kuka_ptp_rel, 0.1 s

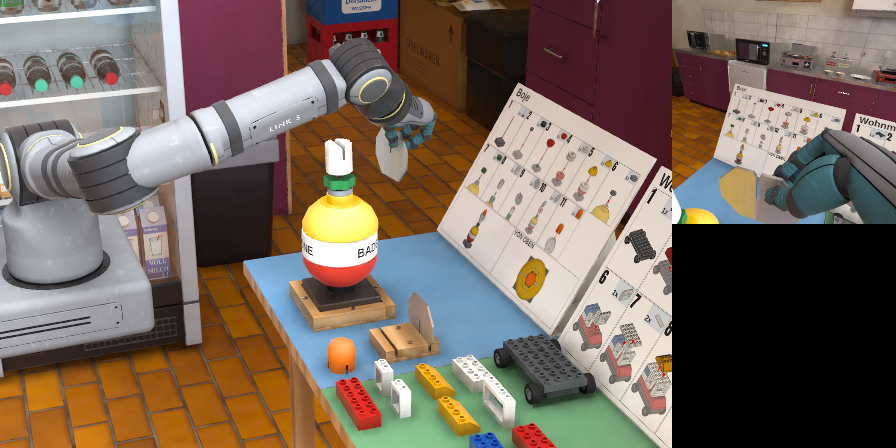R joints 84 78 105 84 -49 65 14, 524 -144 312, 0 61 -79, 100 -1 -1, 0, tips 13 33 104, 18 44 106, 4 45 105. Torso joints 517. Base. Camera -53 -1454 805, 32 86 -40, 94 -35 -1

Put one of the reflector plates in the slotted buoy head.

PTP_REL {A1 1.28, A2 -1.59, A3 1.46, A4 3.61, A5 0.27, A6 -0.91, A7 2.99}
